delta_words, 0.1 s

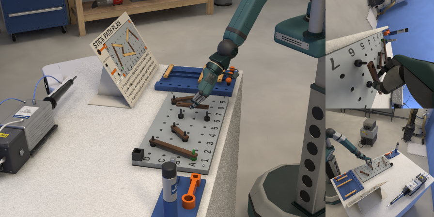R 83 796 1445, -55 82 15, -26 1 -96, 5, tips 15 32 123, 16 61 125, 7 45 62. Base. Camera 1774, -2 49 87, 100 4 0

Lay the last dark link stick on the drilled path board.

R right 3 down 1 near 4 tipaway 0 close 5t501509498i501492498m500500500 B500500500
